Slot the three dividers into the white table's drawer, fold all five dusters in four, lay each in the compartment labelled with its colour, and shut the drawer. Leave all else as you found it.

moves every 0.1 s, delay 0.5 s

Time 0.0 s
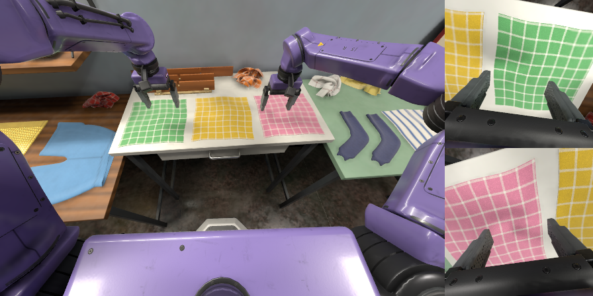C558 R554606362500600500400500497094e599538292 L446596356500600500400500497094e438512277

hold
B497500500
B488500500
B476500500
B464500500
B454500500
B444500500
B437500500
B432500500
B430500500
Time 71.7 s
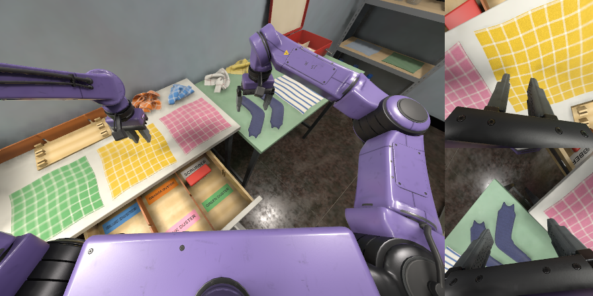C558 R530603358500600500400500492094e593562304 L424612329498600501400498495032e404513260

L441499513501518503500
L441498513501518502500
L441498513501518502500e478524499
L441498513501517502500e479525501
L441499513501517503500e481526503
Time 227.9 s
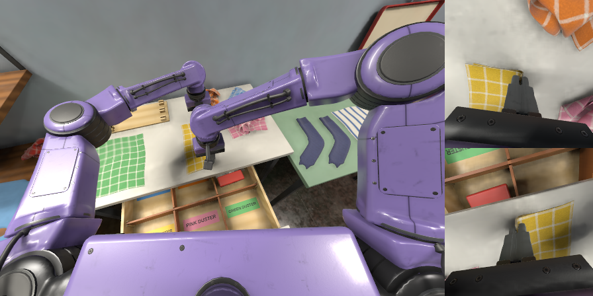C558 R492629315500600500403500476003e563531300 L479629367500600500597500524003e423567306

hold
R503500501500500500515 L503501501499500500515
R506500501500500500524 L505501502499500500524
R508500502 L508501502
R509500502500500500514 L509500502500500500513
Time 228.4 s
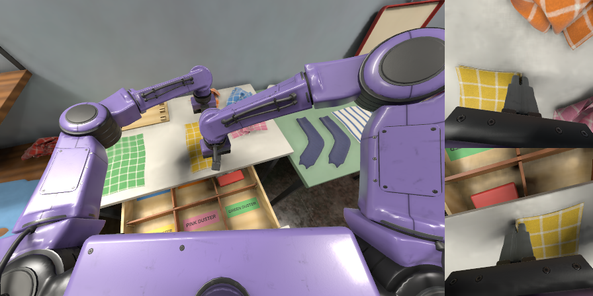C558 R495632316500600500403500476003e565532300 L482631367500600501597500524003e425568307

R509500502 L510499502
R509498502 L509497502
R507486502 L507485502
R504474501e512491492 L504474501
R502474500 L502474500
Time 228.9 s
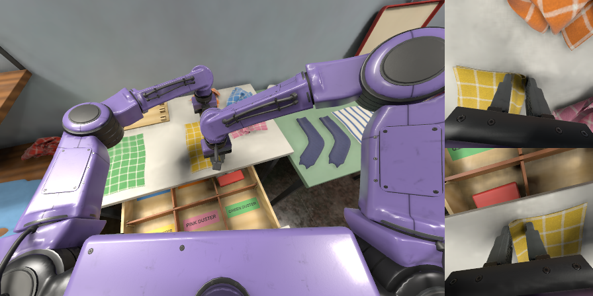C558 R497632316500600500403500476027e566532300 L483632368500600500597500524027e427568307

L500483499
hold
hold
hold
hold
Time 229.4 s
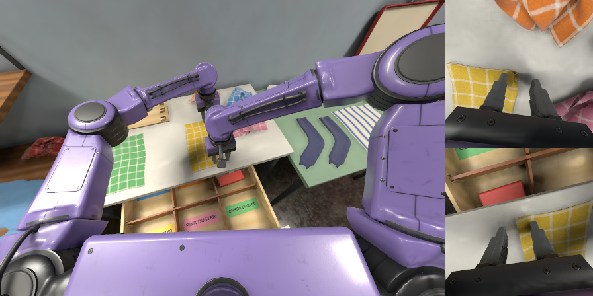C558 R500627317500600500403500476041e570530298 L486627368500600500597500524040e430565307

R503497502501493500500 L493497495500493500500
R506494506501487501500 L486494491499486499500e480497496
R508492509501481501500 L480492487499481499500
R508491510501479501500 L478491485498479499500
R508492511502478500500 L478491484498478499500
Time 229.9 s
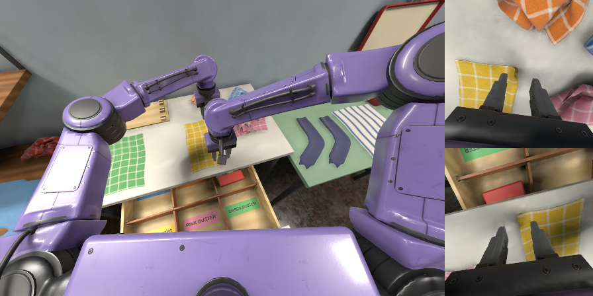C558 R500624316500600500403500476041e571529297 L486624368500600500597500524040e430564307

R508492512502478500500 L479491483498477499500
R506492513502477501500e515511503 L480491482498477499500
R505491513501477501500e515512504 L481492482498478499500
R503493514501478501500e513513505 L483493482498478499500
R503495514501478501503 L484495481498478499503
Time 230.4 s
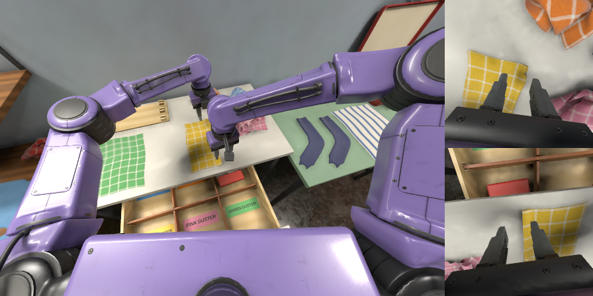C558 R502622319499600501409500458041e576531298 L481622365501600499591500542040e421562305

R501497515502478501500 L485497481498478499500
R500498514502478501500 L486498481498478499500
R498499514501478501500 L487499481498478499500e480495488
R498500514501478501500 L489499480498478499500
R496500515501478502500 L490500480498478499500
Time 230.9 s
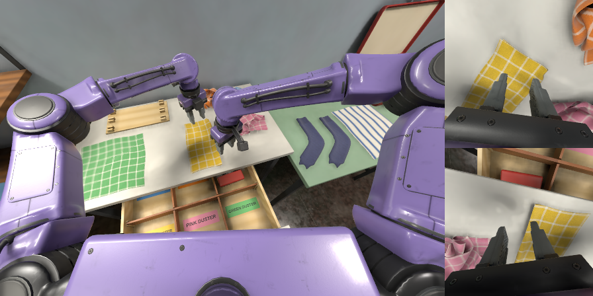C558 R504619324497600503426500433041e581535299 L473619358503600498574499567040e410557301

R495500515501478502500e502516507 L491500481499478498500
R494500514501478502500e501515507 L492500481499477498500
R493500514501478502500e499516508 L493499482499477498500
R492499513501478502500e497516508 L495500482499478498500
R491499513501477502500 L496499482499478498500
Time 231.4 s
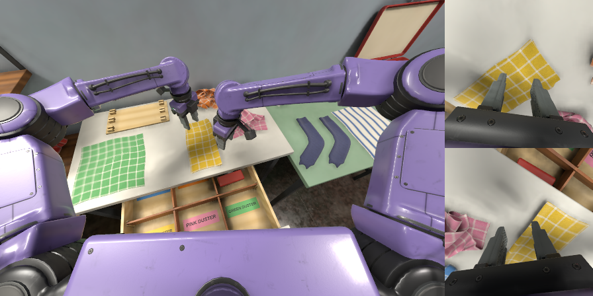C558 R504618329495600503447500415044e582539301 L468618351505600497553500585043e404555297

R490500512500477502500 L497500483499478499500
R489500512500478502500 L497499483499478499500
R487500511500478502500 L498500484499478499500e489496489
R487500510500478502500 L499500485500478498500
R486500510500478502500 L500500485500478498500
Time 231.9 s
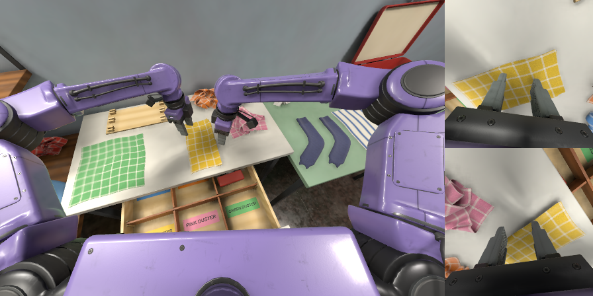C558 R502618335492600502474500403044e582545304 L465618344508600498525500597043e397552292

R486500509500479502500 L500499487500479498500
R490500506501484501500 L500499490500484499500
hold
hold
hold
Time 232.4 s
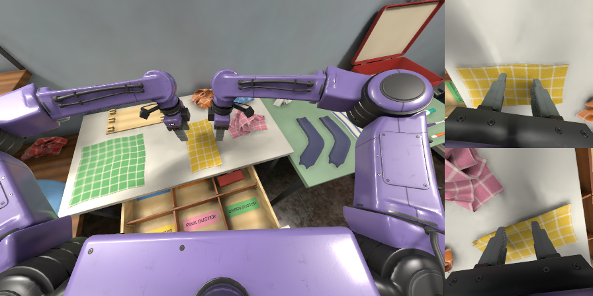C558 R497618340489599499507500400044e578551307 L464618337511599501493500600043e392550286

hold
hold
R496510499500499500500 L504510500500499500500
R492520499500498500500e493515505 L508521501500498500500
R488529498500497500500 L512530501500497500500
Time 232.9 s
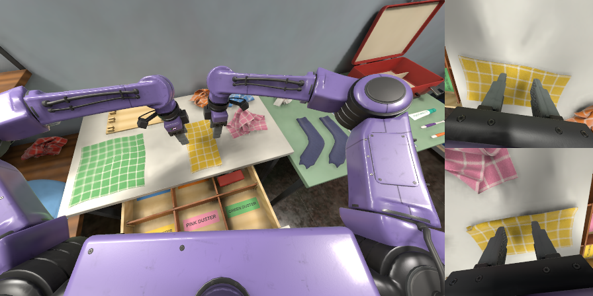C558 R494618342488599497524500403044e576552308 L464618334512599503476500597043e391548284

R487531499500497500500 L512532502500497500500e510513514
R490526499 L509525501
R495518499 L505518500
R498511499 L502511500
R500508499 L501508500
R500508499 L500508500
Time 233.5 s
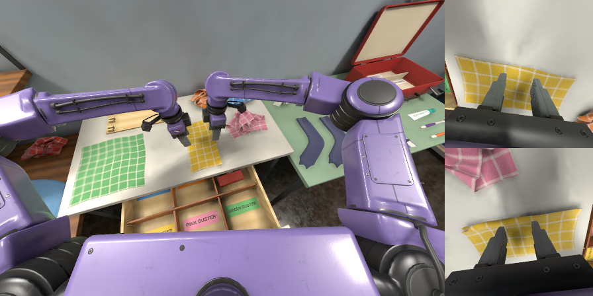C558 R491624341488599497526500403044e573557309 L467624335511599503474500596043e393550288

R500508500 L500507500
L500505500
hold
hold
R500501500500500500495 L500502500500500500495
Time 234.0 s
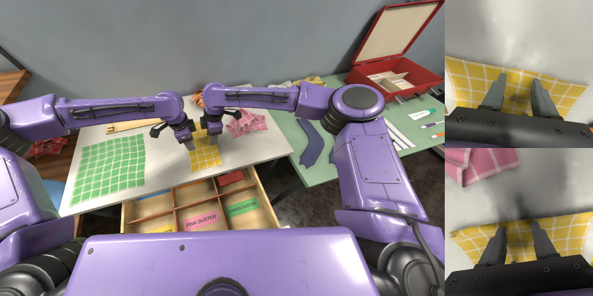C558 R489630341489599497528500404044e571560310 L468630335511599503472500596043e394553289

hold
hold
hold
hold
hold
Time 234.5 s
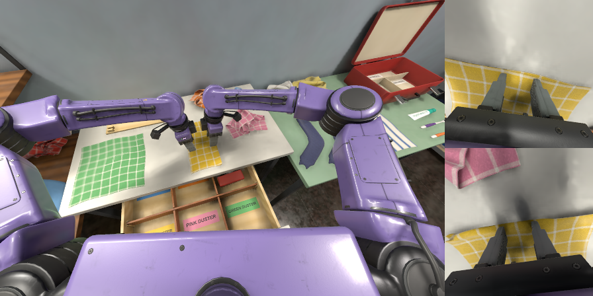C558 R489632341489599497528500404044e571560310 L468632335511599504472500596043e394553290

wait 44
R500501500500500500493 L500501500500500500493
hold
hold
hold
hold
hold
hold
hold
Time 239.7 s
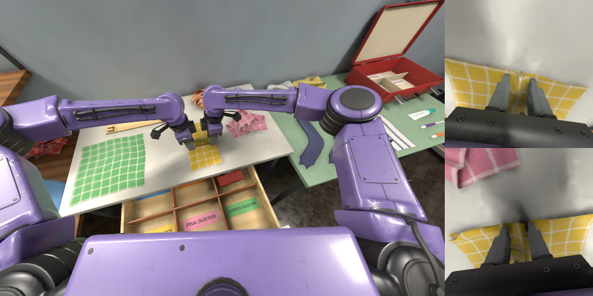C558 R489632341489599497528500404032e571560310 L468632335511599503472500596031e394553290

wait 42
R500501500499500500493 L500501500500500500493
hold
hold
hold
hold
hold
hold
hold
hold
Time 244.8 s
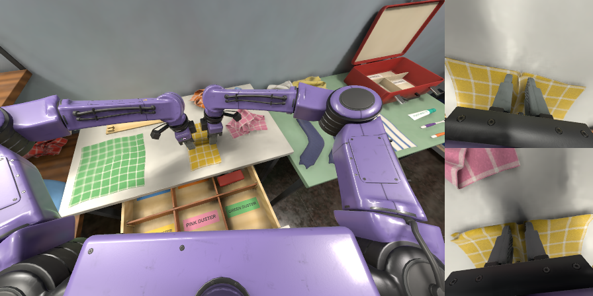C558 R489632341489599497528500404025e571560310 L468632335511599504472500596024e394553290

hold
hold
hold
hold
hold
hold
hold
hold
hold
hold
hold
hold
hold
hold
hold
hold
hold
hold
hold
hold
hold
hold
hold
hold
hold
hold
hold
hold
hold
hold
hold
hold
hold
hold
hold
hold
hold
hold
hold
hold
hold
R500501501500500500493 L500502500500500500493
hold
hold
hold
hold
R500501500
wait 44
R500501500500500500493 L500501500500500499493
hold
hold
L500502500500500500500
hold
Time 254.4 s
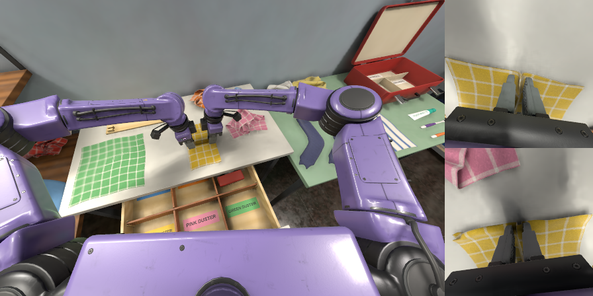C558 R489632341489599497528500404018e571560310 L468632335511599504472500596017e394553290

R500501501500500500497
hold
R500501501500500500503
hold
R500501500
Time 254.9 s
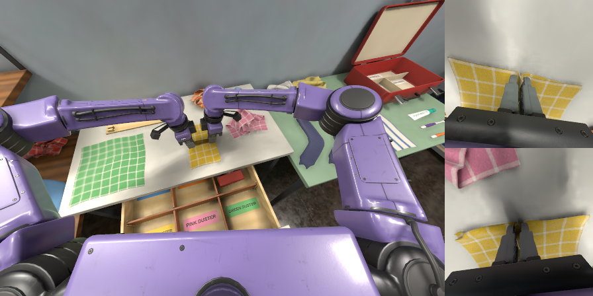C558 R489632341489599497528500404011e571560310 L469632335512599504472500596010e394553290

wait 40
R500501500500500500495 L500501500500500500495
R500501500500500500495 L500501500500500500495
hold
hold
hold
